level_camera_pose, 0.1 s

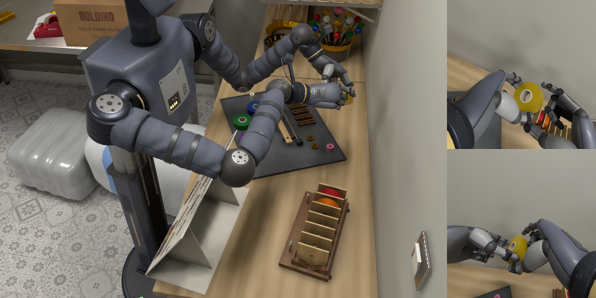R 314 837 1084, 53 68 51, 85 -39 -36, 54, tips 15 0 125, 15 94 125, 6 43 74, -10 40 66, -22 39 59. L 322 853 1112, 3 54 -84, -88 -38 -28, 69, tips 15 -6 124, 24 -91 126, 6 -88 125, -10 -43 56, -22 -42 51. Base. Camera 1170, -3 69 72, 100 4 0
R579709521553568551585461464054t500500500i500500500m500500500r500500500l500500500 L580713528503554416412462472069t500500500i500500500m500500500r500500500l500500500 B500500500

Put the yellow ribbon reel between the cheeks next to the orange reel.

R579710522553568551585461464049t500504500i500495500 L580713528503554416412462472054t501486500i499510501m500504500
